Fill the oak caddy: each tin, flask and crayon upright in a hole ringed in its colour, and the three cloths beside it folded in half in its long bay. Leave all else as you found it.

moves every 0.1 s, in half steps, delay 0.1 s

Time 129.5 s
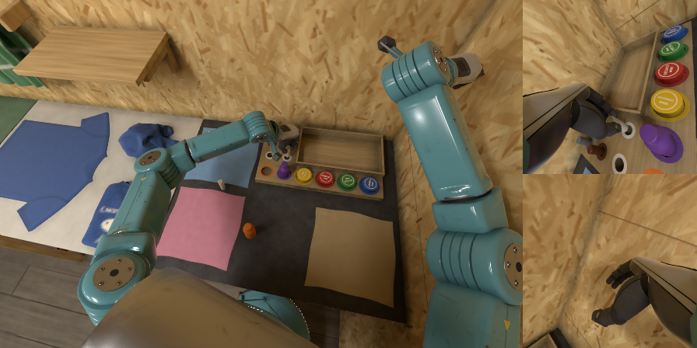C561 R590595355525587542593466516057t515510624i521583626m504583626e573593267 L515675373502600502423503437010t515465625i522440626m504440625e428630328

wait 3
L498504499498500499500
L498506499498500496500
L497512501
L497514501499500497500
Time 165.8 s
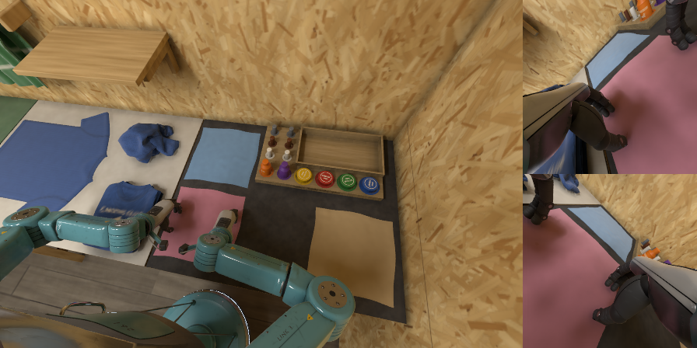C561 R464692306499600501519499598046t514513625i521574626m504574625e527640252 L416692315500600502482502402046t514488625i521427626m505426626e338649297

Rt503528494i499486497m500494498 Lt502472494i499513496m500507497
Rt503531493i499484496m500491498 Lt503469493i499516496m500509497
Rt500491501i500503501m500498501 Lt502477494i500513497m500509499
Rt499495502i500503501m500500501 Lt501489497i500508498m500507499
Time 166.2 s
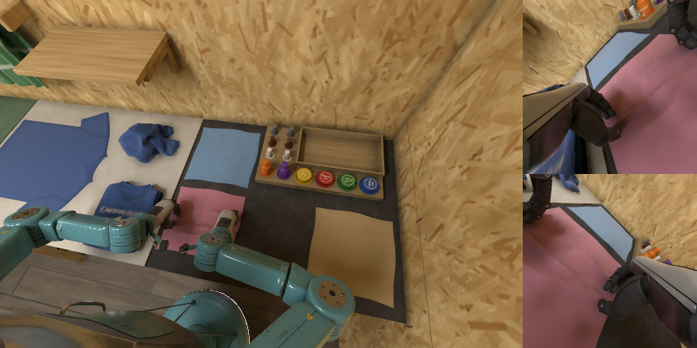C561 R464693307500600502519499598010t517538620i520559622m504567623e527641252 L416693316500600502482502402008t517461619i520441622m505433623e338649297

Rt500503500i500498500m500498500 Lt500500501i500503500m500505500
Ri500493499 Lt499505503i500500501m500502501
Rt500505500i500496500m500498500 Lt499507504i500499502
Rt499499501i500500501 Lt499507504i500498502
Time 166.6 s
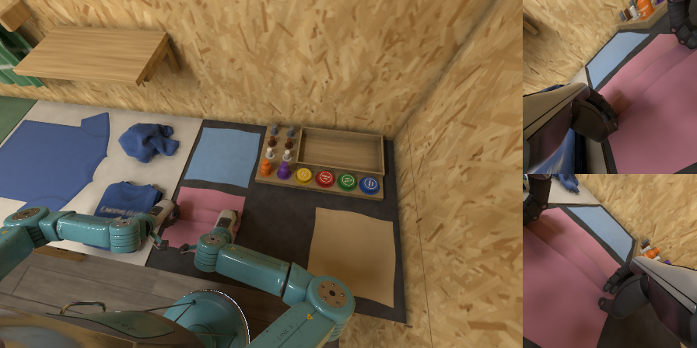C561 R464693307500600502519498598011t516537621i521559623m504566624e527641252 L416693316500600503482503402003t517459620i520443622m505439623e338649297

Rt499496502i500502501m500499501 Lt499505502m500501501
Rt499496502 Lt499504501
Rt499496502 Lt499505501m500501501
Rt499496501 Li501498501
R500498500497500501500t499493501i500504501m500501500 L500498500497500501500t499506501i501495501m500497501
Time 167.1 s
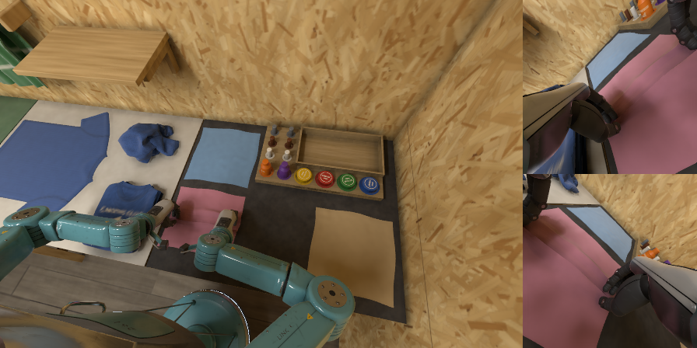C561 R464692307500600502519498598013t516535623i521561624m504566625e527641252 L416692316500600503482503402009t516465623i521442624m505440624e338649297

R500494500494500501500t499488501i500509501m500505500 L499494502496500500500t500511502i501489502m500491501
R501492506494500501500t500487501i500511501m500507500 L500492507494500501500t500513501i500486501m500488501
R503494511494500501500i500509500 L503494511494500501500m500490500
R503496514493500500500 L504496512493500500500
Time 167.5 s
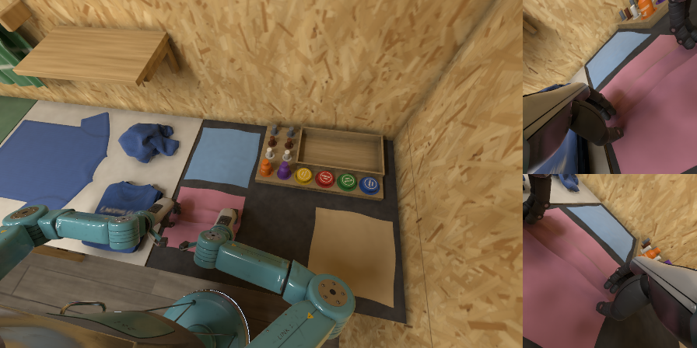C561 R464691307499600499519501598032t515523624i521570625m504571625e527640252 L416691317500600500482499402031t515476624i521430626m505430625e338648298

R501498513493500500500t500498500 L503498511493500500500
R503500511 L503500511
R502500508 L502502508
R501502506 L501504506
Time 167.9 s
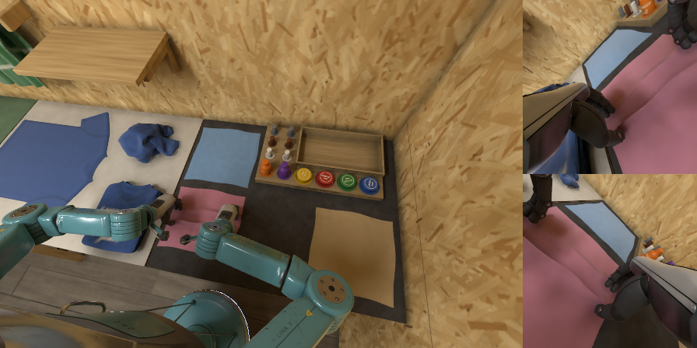C561 R465691310499600495519505598037t515521624i521573625m504573625e526639254 L417691319499600496482496402038t515479624i521427626m505427625e339647299

R501506503 L500506504
R499508502 L499508502
R500508500 L500506500
R500506500 L499508497
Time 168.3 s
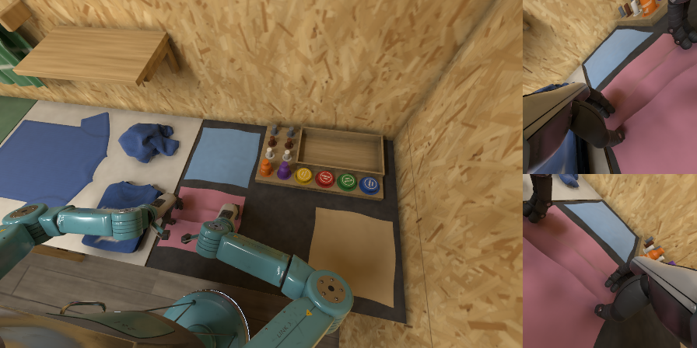C561 R465692311499600495519505598037t515521624i521573625m504572625e526639254 L417692320500600496482496402037t515479624i521427625m505427625e339648299

R500508500m500501501
Ri501500501 L498508499i500499500
Lm499499501
Ri501501501m501503501
hold
Ri501502500
Rm500503501
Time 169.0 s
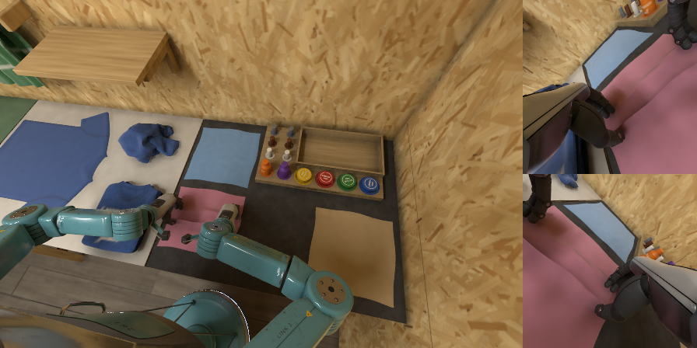C561 R465692311499600496520504598037t515520624i521572625m505572625e526639254 L417692320500600497482497402037t515480624i521427625m504427625e339648298

R498508496t500505500i500495500m500496501 L499508497t500496500i500504500m500504500
R499508494i500496500 L499508494
R497508493499498502500i500495500m500495500 L497508493t500496500i500504500m500505500
R497508489t500504500i500495500m500499500 L497508489t500497500i500505500m500505500
R496508488t500504500i500495500 L497508489499502502500t500497500i500501500m500505500
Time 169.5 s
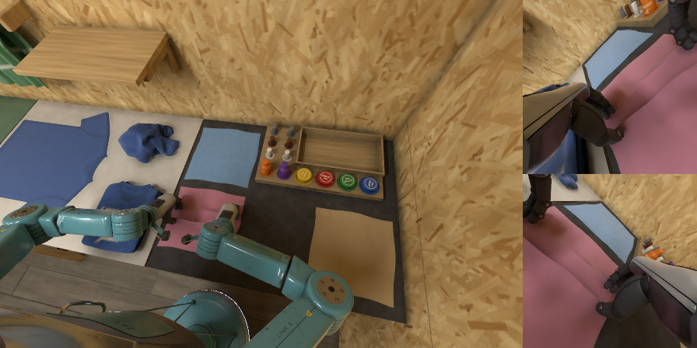C561 R465692310499600497519503598029t515526624i521567625m504571626e526640254 L417692320500600497482497402031t515475624i521427626m504432625e338648298

R496508488497500501500i500495500m500499500 L497510489t500497500m500505500
R497508489t500504500i500495500m500499500 L497510489499500502500t500497500m500505500
R497510489500500500500i500495500 L497510489t500497500i500502499m500505500
R497510489t500503500i500495500m500498499 L496508488t500497500m500505500
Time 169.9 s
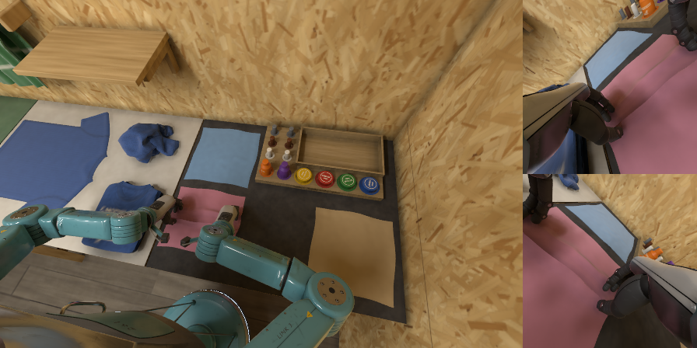C561 R464692309499600498519503598024t516530624i521562626m504575626e526640253 L416692319500600499482499402027t516472624i521424626m504437625e338648298

R499508487t500503500i500494500m500499500 L497508486497502501500t500497500i500502499m500505500
R499508487t499503500i500494500m500499500 L497508489t499497500i500501500m500505500
R497508489497500501500t499503500i500494500m500499500e502498501 L497508489499500502500m500501500
R497508489t500503500i500494499m500499499 L497508489499500502500t500497500
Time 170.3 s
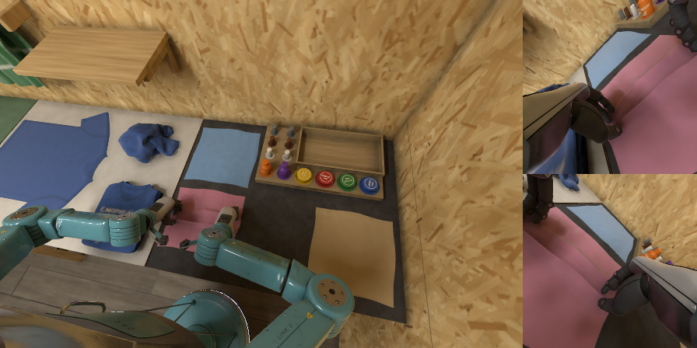C561 R464692308499600499519501598019t515533624i521555626m504579626e527640253 L416692318500600499482499402022t515469624i521424625m504440626e338649298

R499508490497500501500t500503500i500494499m500499499 L497508489t500497500
R499508490t500503500i500495499m500499500 L497508489
Rt500504500i500496499m501500500 Lt500497500m500502499
Rt500504500
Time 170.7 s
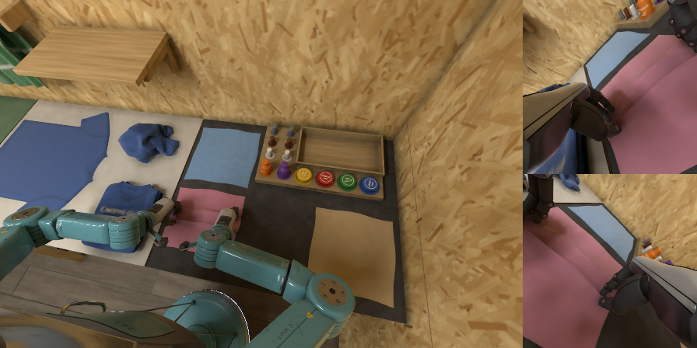C561 R464692307499600499519501598016t515535625i521550625m504582625e527640253 L416692317500600500482500402020t515466624i521423625m504438626e338649297

Rt500505500m500499500 Lt500497500m500502499
Rt500505498i499497499 Lm500501500
R500508496500500500500t501515494i498489496m500494499 Lt500497500
Rt503524489i497482492m501490498 Lt500497500
Rt504527488i498481491m501489498
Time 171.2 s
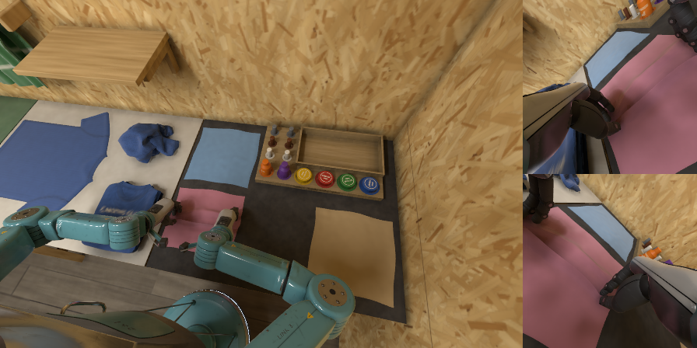C561 R464692307499600500519501598011t514539624i521549625m504580624e527640252 L416692316500600500482500402017t515462624i521423626m504437626e338649297

Rm500492499 Lt500497500
Rt504525489i497481491m500496500 Lt500497500
Lt499497500
Ri498480490 Lt499496500
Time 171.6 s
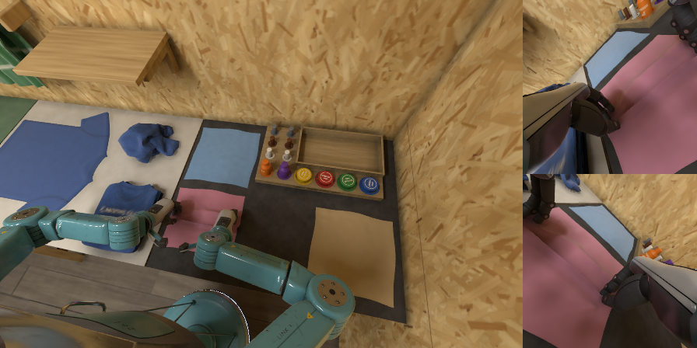C561 R464692307499600499519501598003t512543623i521549625m504572623e527640252 L416692316500600499482499402015t516459624i521423626m504436626e338649297

Rt506523490i497480490m500499500 Lt499495500
Rm500499500
Rt507521490 Lt499495499
Rt507520490m500498499 L499510497500500500500t500494497i500505499m501504498
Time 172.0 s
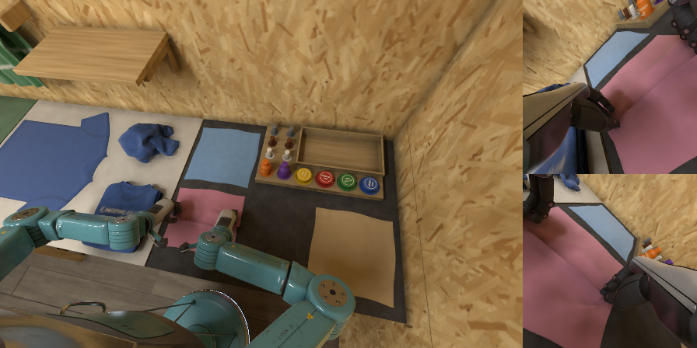C561 R464692307499600499519501598000t511548621i522549625m504571623e527640252 L416692316500600499482499402012t516457625i521423626m504436626e338649297

Rt507517492m500498500 Lt501484493i500512498m501507497
Rt507512495 Lt502475487i500517496m501510496
Lt502476488i500514497
L497506501t500482490m500509497
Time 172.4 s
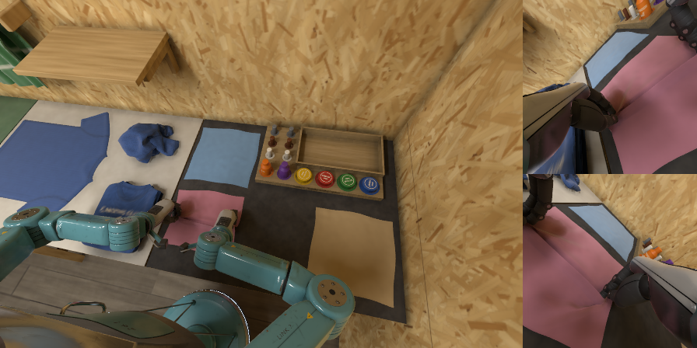C561 R464692307499600499519501598000t511556619i521544623m504570624e527640252 L416692316500600500481500402000t519447621i521434624m504438625e338649297

Rt507512494m500497499
R503504499t507511494i497487493m500498499 Lt500484492i499508498
R503502499t505495502i500501500m500505501 L497504501t498501500i499499501m500498500e500494504
R503500499t502470508i501529506m500518502 L497502501t496533506i500482503m500483502
R503496499t499444506i501551503m500525502 L497500501t497556504i500470502m500469502
R501494498t502448504i500546501m500523501 L498496499t498555501i500471500m500464500
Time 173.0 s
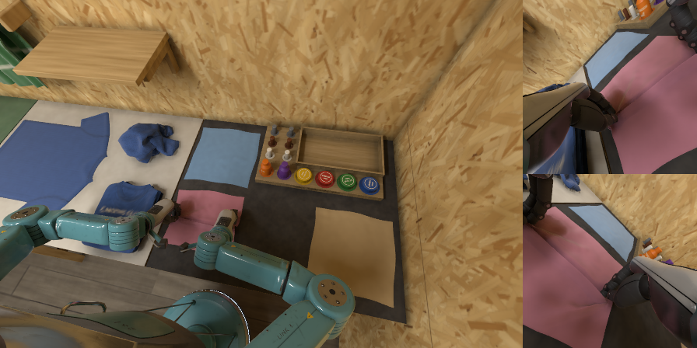C561 R464692307499600499519501598010t512543623i522556627m504580625e527640252 L416692316500600499481500402018t516462625i521427626m504431626e338648298

R502498501t504455496i497542494m500515499 L500496500t500540495i500475496m501470497
R501494503t504479497i498520495m500506499 L502494501t500525494i500492498m501479496
R500490500i499508498 L500492500t499505499i500499500m500495499
R501492498503500499500t501491498i500505500m500504500 L500492500503500499500t499496501m500504501
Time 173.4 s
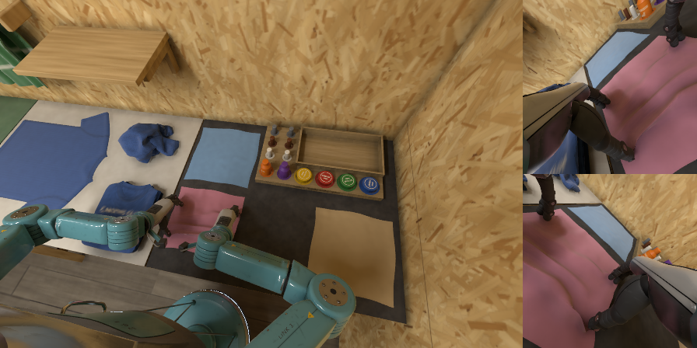C561 R464690307499600499519501598087t515496625i520600624m504597625e527639253 L416691316500600499482499402096t516513622i521398624m505394624e338648298

R500490500506500499500t500498500i500499501m500502500 L500490500506500499500
R498488499t499503501i501497501m499500500 L501486498506500499500t500495501m500504501
R498484499503500499500i501496501m500499500 L499484497504500500500
R499482497506500499500 L499484497504500500500
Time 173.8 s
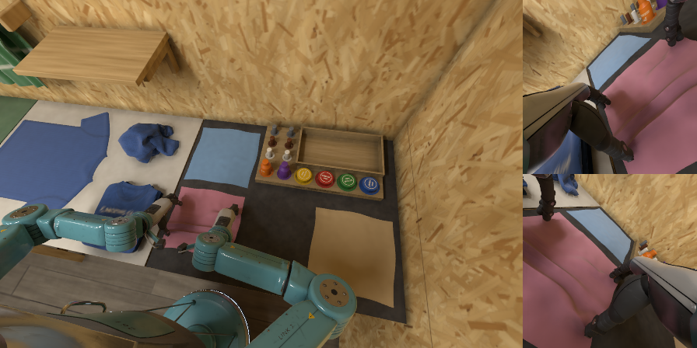C561 R464688306500600502519498598093t515492624i521601625m504600625e527639253 L416688316501600503482503402091t515506624i521401625m504400625e338648299

R500484496506500499500i500499500 L500484496506500499500
R499488494t500501500 L499486494
R499490494503500499500 L499488494503500499500
R498492496503500499500 L499492497503500499500
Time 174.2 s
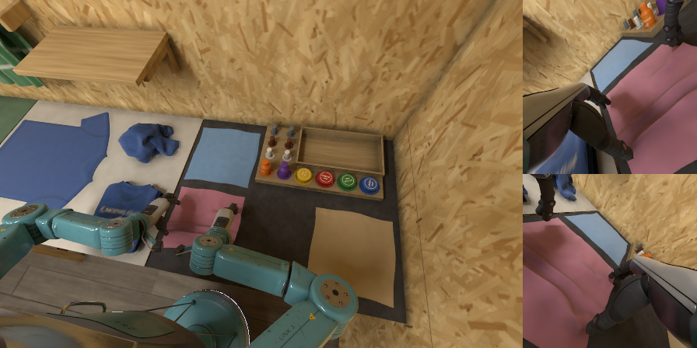C561 R464685306500600505519495598090t515494625i521599625m504599625e528639252 L416685315501600506482506402090t515505624i521401625m504400625e338647299

R499496497 L499496497
hold
hold
hold
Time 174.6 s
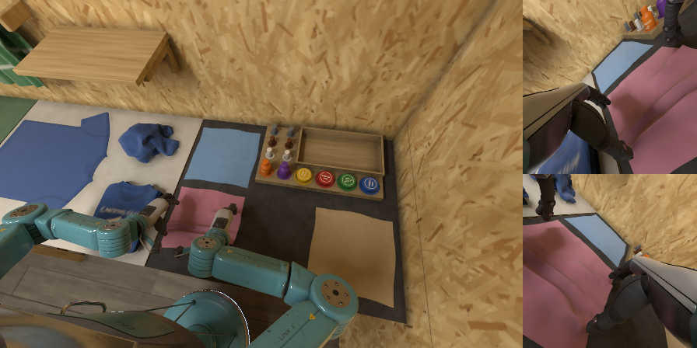C561 R464684305501600506519494598090t515494624i521599625m504599625e528639252 L415684314501600507482507402090t515505624i521401625m504400625e338647299

R499506494 L499506494
R497512489 L497510489
R498516485 L498516485
R498518485 L498520485
R497520486 L499522487
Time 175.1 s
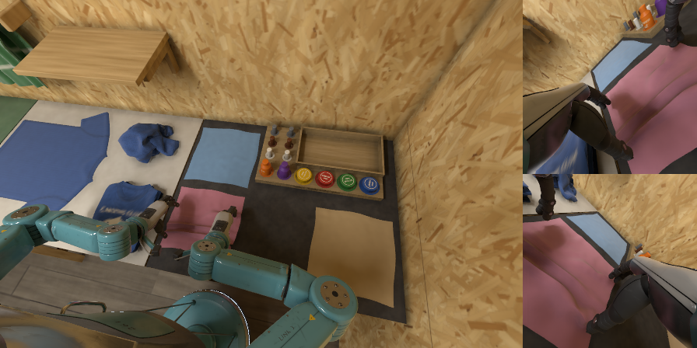C561 R463686303501600506519494598090t515494624i521599625m504599625e528640251 L415687312501600507482507402090t515505624i521401625m504400625e338649297

R497520489e500504496 L498518492
R499516494 L499516494
R500512500 L499514497
R500510500 L500510500
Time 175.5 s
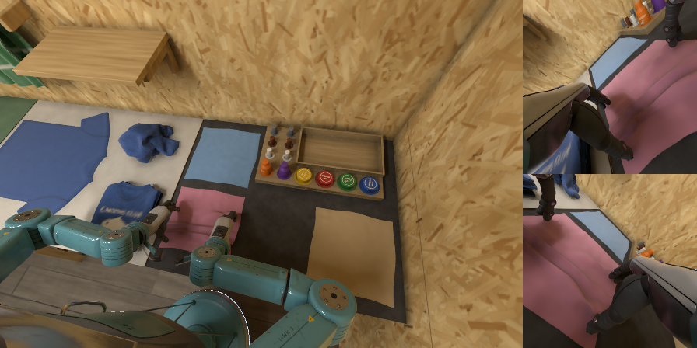C561 R463690301501600506519494598090t515494624i521599625m504599625e528641250 L415690310501600507482507402090t515505624i521401625m504400625e338651296

R500508500 L500508500
R500506500 L500506500
R500504500 L500504500
Le500494504
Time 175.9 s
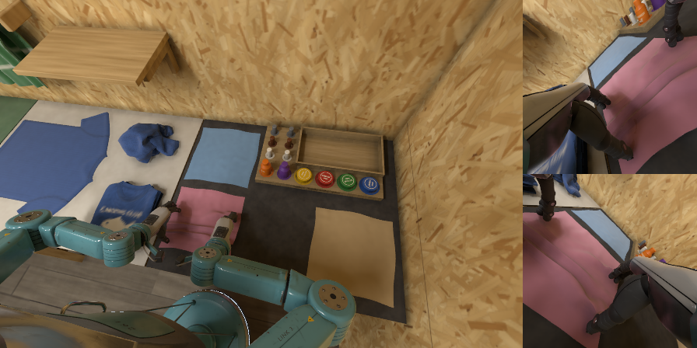C561 R463692301501600506519494598090t515494624i521599625m504599625e528642250 L415691310501600507482507402090t515505624i521401625m504400625e337651296

hold
R499502497 L499504497t501501500
R499502494 L497504493
R499502490 L496504491
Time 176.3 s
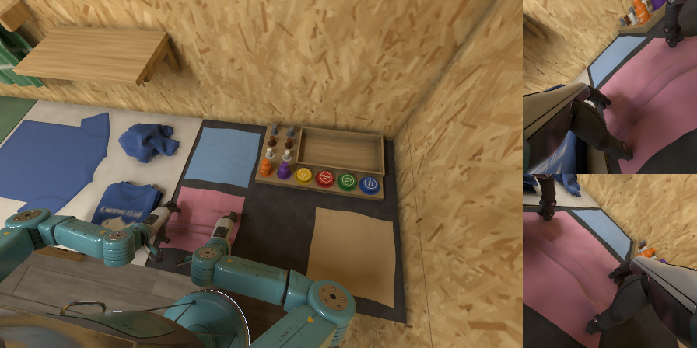C561 R463692301501600506519494598089t515495625i521599625m504599625e528642249 L415692310501600507482507402090t515505624i521401625m504400625e337650296

R499502487 L496504488
R497502486t500497499 L496504483
R498502485 L497504482t501504499
R496502483 L497504482t501505499
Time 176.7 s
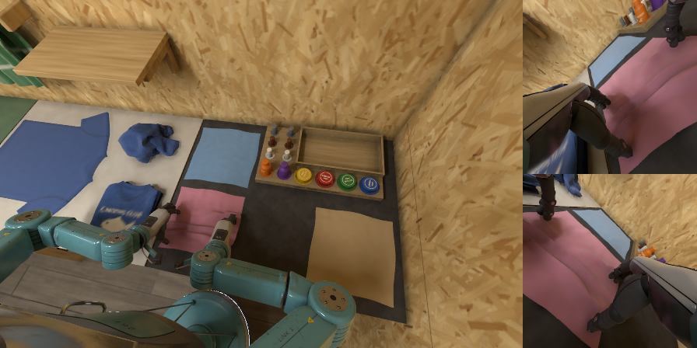C561 R462692299501600506519494598088t515497625i521599625m504599625e528642248 L414691308501600507482507402087t515502625i521401625m504400625e337651295

R496502483t501496499 L496504481t501506499
R496502483 L496504481t500506499
R497502482 L497504482t500506499
R496500483 L497504482t500506499
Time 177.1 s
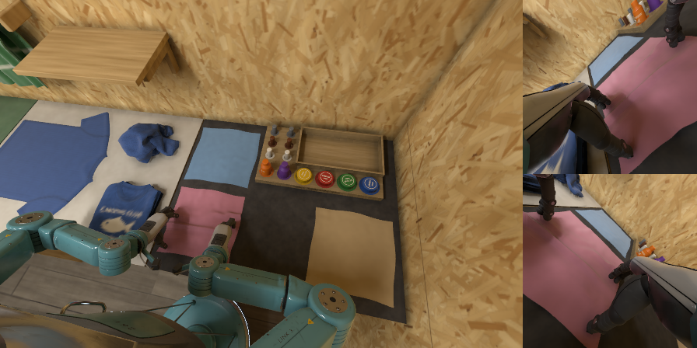C561 R462692295500600506519494598090t515495624i521599625m504599625e528643247 L414691305501600507482507402089t516504625i521401625m504400625e337652295

R497500486t500497500 L497504482
R497502486 L496504483
R499502487 L498504485
R497502489 L497504486
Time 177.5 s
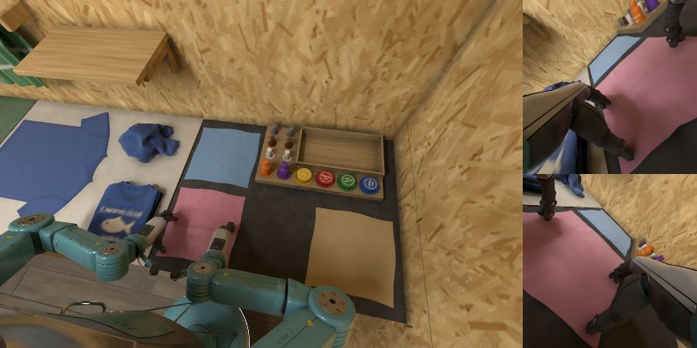C561 R461692293500600506519494598090t515494625i521599625m504599625e528644247 L413691302501600507482507402091t515506625i521401625m504400625e338653294

R498502492 L499504487
R499502494
Lt500504498
hold
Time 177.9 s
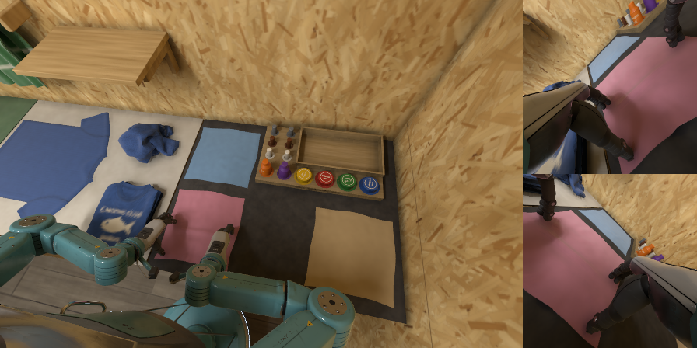C561 R461691291501600505519495598089t515495625i521599625m504599625e528644246 L413691300501600507482507402091t515506625i521401625m504400625e338654293

Rt500496499
Lt500503499
R500500500t500503499i500494500m500494500 L499500497t500494500i500505500m500506500
R500496500t500509499i500488500m500488500 L499496497t500487501i500511500m500511500
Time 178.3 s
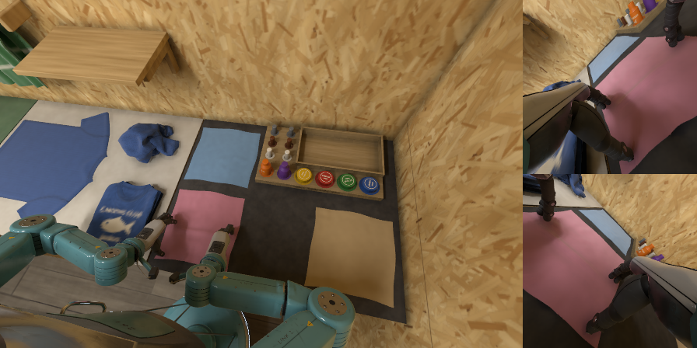C561 R461692291501600505519495598089t515495625i521599625m504599625e528644246 L413692300501600507482507402091t515507624i521401625m504400625e338654293

R502492501t500511500i500488500m500488500 L502492501500500500500t500485501i500511500m500512500
R501488506500500500500t500512500i500495500m500494500 L504490505497500501500t500492501i501510500m500511500
R504488512497500501500t500506500i500495500m500495500e503486511 L507490511t500493500i500503500m500502500
R504490519t500505500m500496500e503484514 L507490519t500499500i500501500m500501500
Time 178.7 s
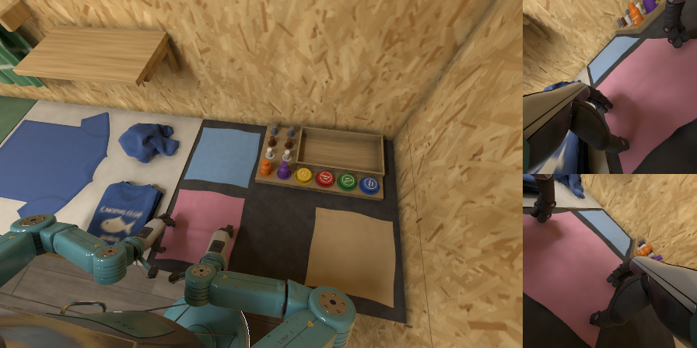C561 R461690291500600505519495598065t516507624i521587625m504587625e528644246 L413690300501600505482505402064t515493625i521414626m505414625e338654294

R507494530m500498500 L507492530t500497500i500502500m500502500
R508496540t500511500i500493500m500496500 L508496540t500494500i500505500m500504500e498482515
R509498546t500502500i500498500m500499500 L507498545t501484499i500512499m500507499
R510500549t500499500i500501500 L510498549t500499500i500501500m500501500
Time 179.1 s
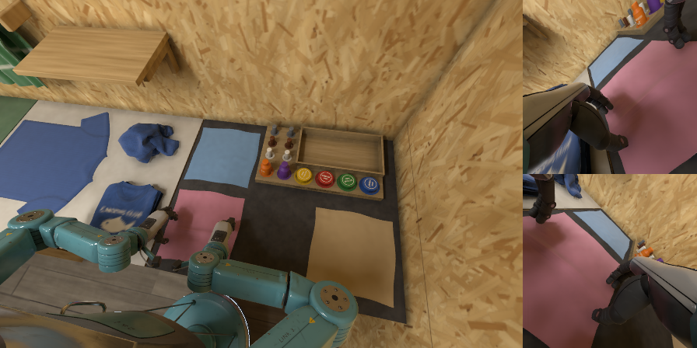C561 R463688298500600504519496598053t516514625i521581625m504583625e528641249 L415689307501600505482505402056t515488625i521418626m505417625e339651296

R509500546 L509500546t500505500i500497500
R508502540 L507502542
R506506532 L504504531
R506506525502498501500 L504508519500498500500
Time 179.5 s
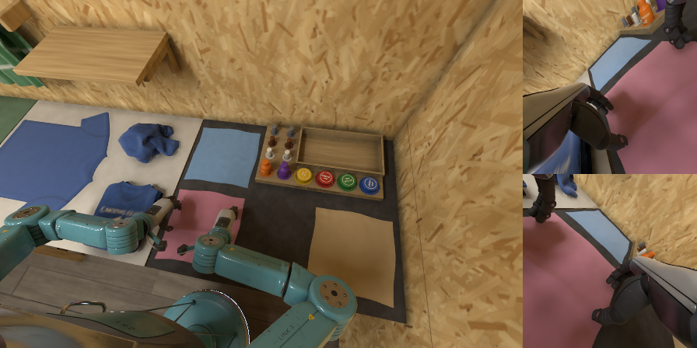C561 R464689307500600504519496598057t515511624i521583625m504583625e528640252 L417689317501600505482505402057t515489625i521417625m505417625e339649298

R502508515t500499500 L503510511
R503510507 L501510506
R499510502 L499508502
R500508500 L500508500
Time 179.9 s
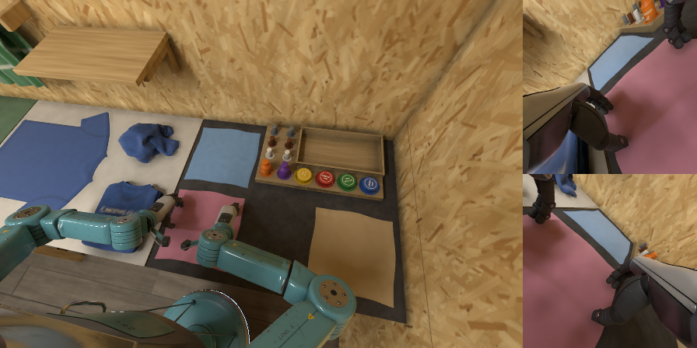C561 R465691310500600504518496598057t515511624i521583625m504583625e527640252 L417691319501600505483505402058t515490625i521417625m505417625e339649298

R500506500 L500508500
R500506500 L500506500
R500506500 L500506500
hold
hold
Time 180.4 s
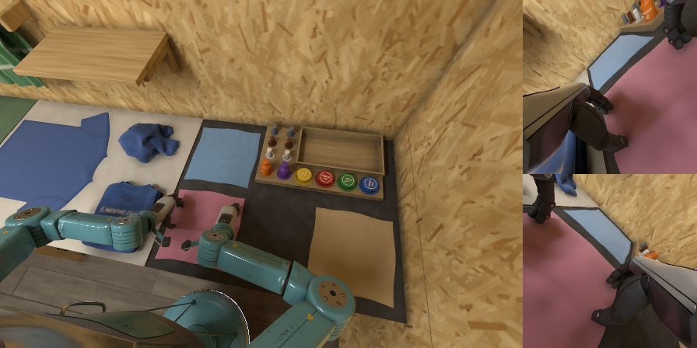C561 R465692310500600505518496598058t515510624i521583625m504583625e527640252 L417692319501600505483505402058t515490624i521417625m505417625e339649298

hold
Rt500506500i500494500m500495500 Lt500494500i500506500m500506500
Rt500511500i500489500m500489500 Lt500488500i500511500m500511500
Rt500512500i500488500m500488500 L500506500t500488500i500512500m500512500
R502506501t500501500i500499500m499500500 Lt501500500i500505500m500505500
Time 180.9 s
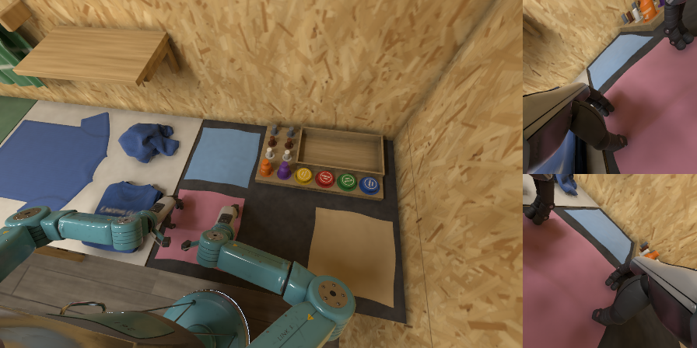C561 R465692310500600504518496598045t515514625i521574625m504574625e527640252 L417692318501600504482504402045t514487625i521427625m505427625e339649298

R502506504501500498500t501509499i500497499m500500499 Lt501499500
Rt500500499i500497500m500497500 Lt501491499i500504499m500502499
Rt500507499i500495499m500496499 Lt502480497i500511497m500505498
Rt501518497i499490498m500494499 Lt503471494i500516496m500508498
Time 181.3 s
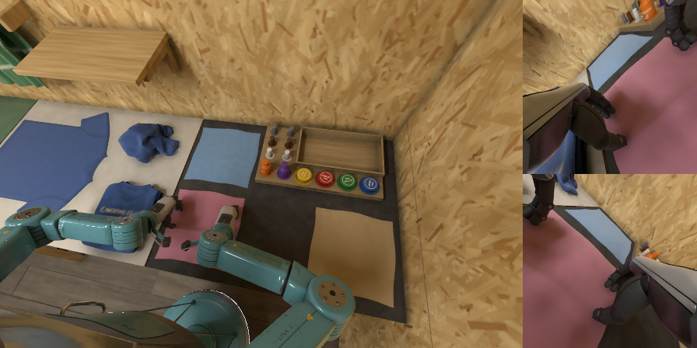C561 R465692310500600504518496598043t515513624i521570625m504571625e527640252 L417692318501600504483504402037t514484624i521433624m505430624e339649298

Rt502530494i499484496m500492498 Lt503471493i500515496m500509498
Rt500500501i500502501m500500501 Li499511497m500508498
Rt500499501i500502502m500500501 Lt500498500i500503500m500505500
Rt500503500i500498500m500497500 Lt499507503i500498502m500501501
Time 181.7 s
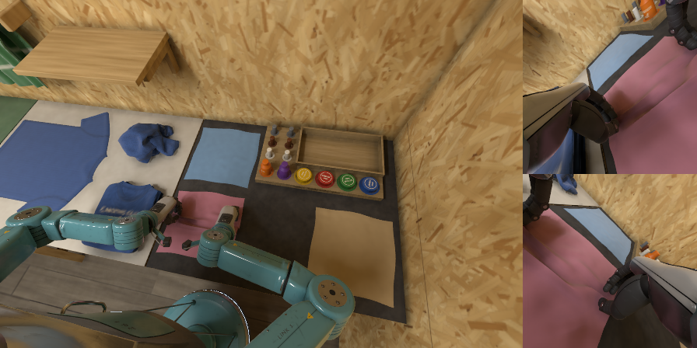C561 R465692311500600505518495598024t516528623i521565625m504568625e527641252 L417692319501600505483505402002t517460619i520445622m505440622e339650297

Rt500509498i500492498m500494499 Lt499512504i500495503m500499502
Rt500505499i500495499m500496499 Li500496503m500500502
Rt500500501 Lt499506502
Rt500496502i500502502m500500501
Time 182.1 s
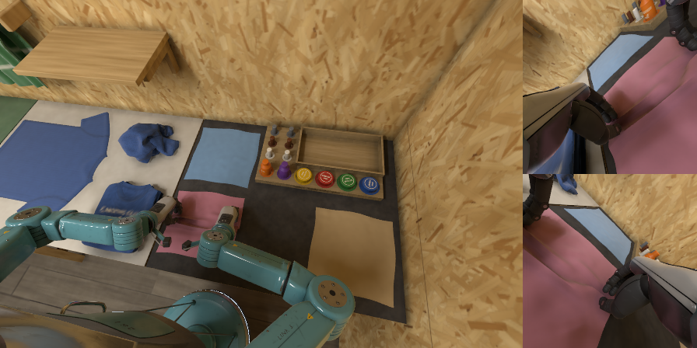C561 R465692311500600505518495598012t516534622i521559624m504563624e527641252 L417692319501600505483505402013t516468623i521441625m505440625e339649297

Rt500495502 Li500501500m500501500
Rm500499501
R499498497m500498500 L500500500
R499494497 L499496502
R499494497m500499500e502492504 L499494502
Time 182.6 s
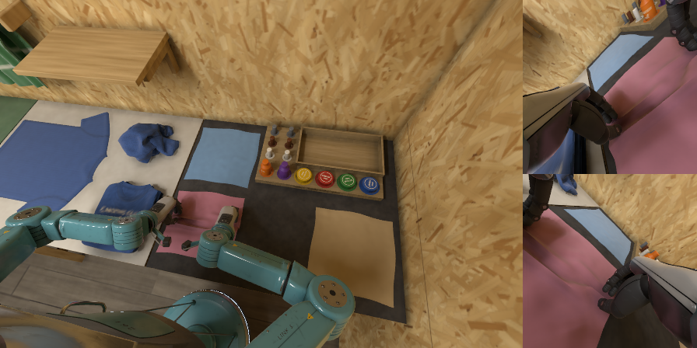C561 R465692310500600504518496598016t516530624i521560625m504562625e527640252 L417692319501600505483505402014t515470624i521442625m505441625e339649298

R500496500t499498501i501506501m500504501 L499494502t500501501i500493501m500494501
R500498500t499495501i501509501m500508501 Lt500505501i500489501m500490501
Ri500508500m500507500 Li500490500
hold
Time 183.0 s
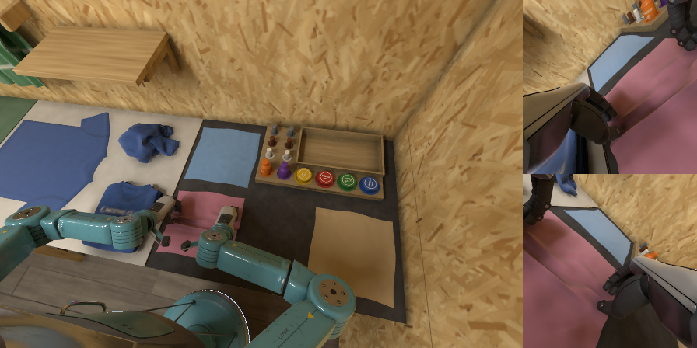C561 R465691310500600505518496598025t515527625i521567626m504567626e527640252 L417691319501600505483505402024t515473624i521434626m505434626e339649298

hold
hold
L500500496t500504500i500497500m500496499
R499500497 L500500493t500506500i500495500m500495499
L498500492e498496503
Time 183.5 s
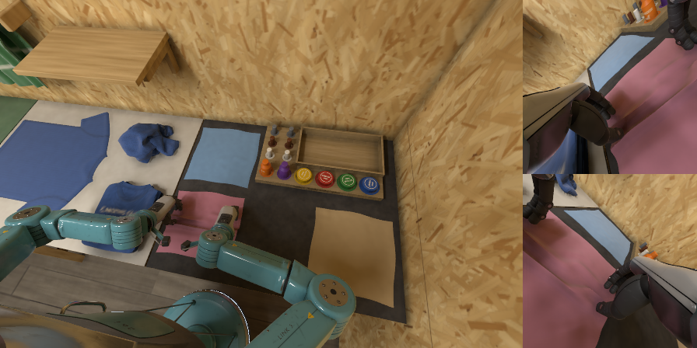C561 R465691310500600505518495598029t515525625i521569625m504569625e527640252 L417691319501600505483505402033t515477625i521429625m505429625e339649298

R500500496 L498500492
R499500494 L498500492
R499500494 L499502490
L498502492
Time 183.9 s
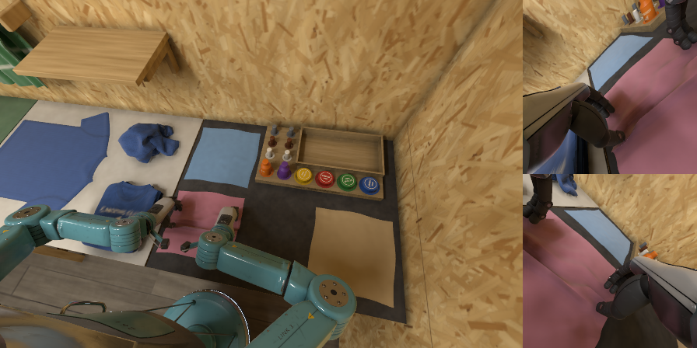C561 R465691309500600505518495598029t515525625i521569625m504569625e527640252 L417691317501600505483505402040t515481625i521426625m505426625e339649298

R499502497 L499502494
R499504497 L499504497
R500506500 L501504498
R500506500 L501506498
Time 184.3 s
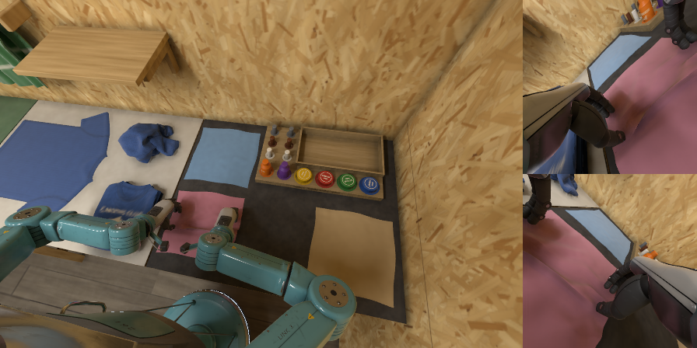C561 R465691309500600505518495598029t515525625i521569625m504569625e527640252 L416691316501600505483505402040t515481625i521426625m505426625e339649297

R500506500 L500508500
hold
Rt501500499 Lt501501500
hold
hold
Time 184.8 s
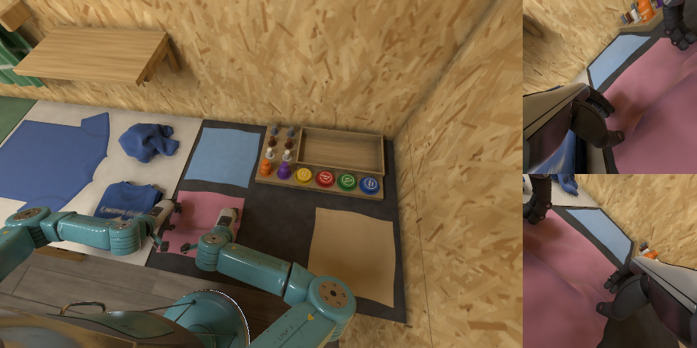C561 R465692309500600504518496598029t514525624i521569625m504569625e527640252 L417692316501600505483505402039t514480624i521426625m505426625e339649297

Rt501500500
Lt502502500
hold
Rt501503501i500495500m500496500 L500506500503500499500t501495500i500505500m500505500
R500504500504500500500 L500506500506500499500t501490500i500510500m500510500
R500504500506500499500t501504500m500496500 L499506502506500499500t501494500i500504500m500501500
R500504500506502499500m500499500 L500506504506500499500t501502500i500501500m499500500
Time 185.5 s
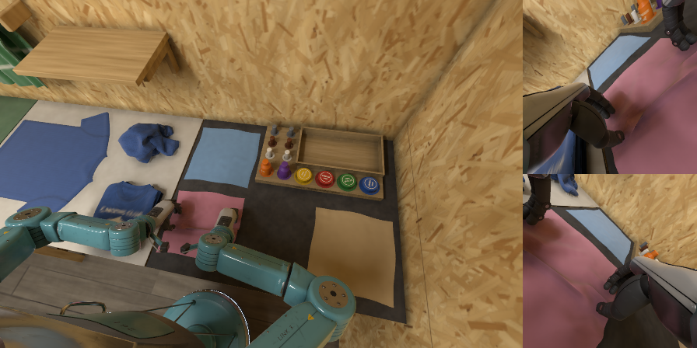C561 R464692309500600506518495598026t514525625i521566625m504566625e527640251 L417692316501600506482506402033t514479624i521430625m505430625e339650297

R501506503t501510498i500495499m500498500 L500506507t501504500i500503500m500503500
Rt501502500i500499500m500500501 L500508507t502490498i500507498m500505499
R501506506500500500500t501508498i500496499m500498499 Lt501498500i500502500m500501500
R503506507498500499500t501501500i500501500m500499500 L500508507499500502500i501500500m500499500
